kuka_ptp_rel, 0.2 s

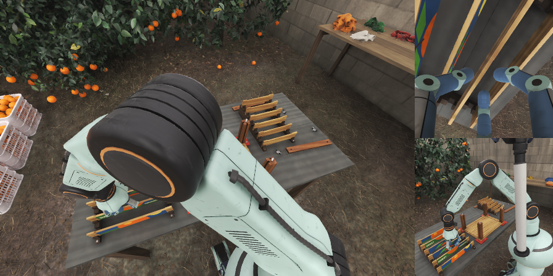R joints -53 34 100 -15 40 -116, 307 413 104, 7 0 -100, -100 0 -7, 31, tips 0 -24 147, 21 12 146, -20 12 147. Torso joints 277. Base. Head -18 52. Camera 44 186 721, 59 -20 -79, -32 -95 0

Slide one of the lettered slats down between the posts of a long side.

PTP_REL {A1 0.44, A2 1.56, A3 0.15, A4 0.33, A5 -1.64, A6 -0.43}
GRIP(21.6)
SET_thumb({thumb_x 0.0, thumb_y 5.1, thumb_z 0.0})
SET_index({index_x -4.5, index_y -1.9, index_z 0.0})
SET_middle({middle_x 5.2, middle_y -3.3, middle_z -0.1})
